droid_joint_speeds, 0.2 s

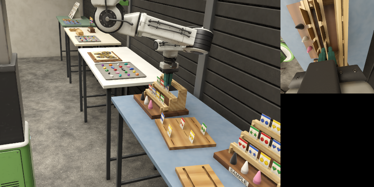R joints 23 80 -111 118 70 -77 10, 726 222 150, 0 0 -100, 100 -1 0, 10. Torso joints 590. Base. Camera 50 -1043 671, 35 86 -38, 93 -36 5

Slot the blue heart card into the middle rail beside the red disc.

[0.00, 0.00, 0.00, 0.00, 0.00, 0.00, 0.00, 0.85, 0.000, 0.000, 0.000, 0.00]
